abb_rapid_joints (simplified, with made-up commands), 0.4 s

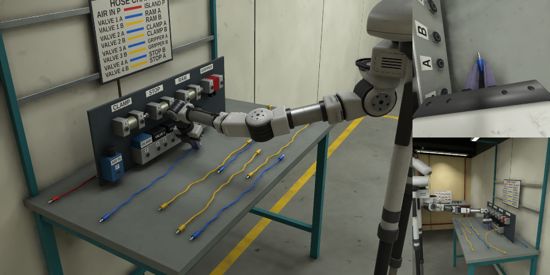R joints -35 74 74 46 -97 -84 79, 911 44 15, 3 -49 -87, -100 -7 1, 12. Torso joints 660. Base. Camera -53 1337 769, 53 -75 -41, -83 -56 -4
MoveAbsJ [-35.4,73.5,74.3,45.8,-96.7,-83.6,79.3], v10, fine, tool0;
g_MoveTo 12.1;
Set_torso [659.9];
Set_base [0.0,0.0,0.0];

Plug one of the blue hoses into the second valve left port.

MoveAbsJ [-38.1,73.3,74.3,50.0,-95.9,-82.8,74.9], v50, fine, tool0;
g_MoveTo 0.0;
